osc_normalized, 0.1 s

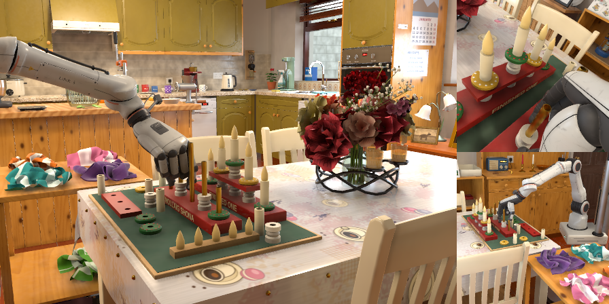R 661 302 844, 16 21 -97, 74 -67 -3, 27, tips 21 33 176, 21 100 179, 9 63 97, -14 57 87, -31 56 79. Camera 695 -863 1136, 8 98 -18, 100 -9 -1

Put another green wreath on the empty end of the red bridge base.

[0.000, 0.000, 0.000, 0.000, 0.000, 0.000, 0.60, 0.000, 0.000, 0.000, 0.000, 0.000, 0.000, 0.000, 0.000, 0.000, 0.001, -0.002, 0.007, 0.002, 0.002, 0.006]
